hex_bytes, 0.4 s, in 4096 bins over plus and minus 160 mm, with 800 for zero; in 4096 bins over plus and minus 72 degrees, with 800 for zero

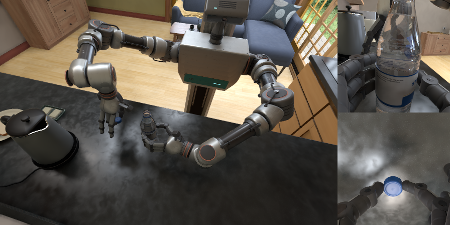R -201 563 420, 0 100 0, -39 0 -92, 25, tips 0 -23 144, 23 78 145, 0 19 146, -23 79 145. L -57 554 351, -89 0 46, 46 0 89, 53, tips 0 39 145, 23 -32 146, 0 -32 147, -23 -32 146. Camera 677, 3 77 63, 100 -4 0

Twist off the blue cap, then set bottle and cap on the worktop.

7BE826B83800800800EBF80080380B8008008008007FE80B8007E98086EF720700800800800B19800800800800800800800800800800800800
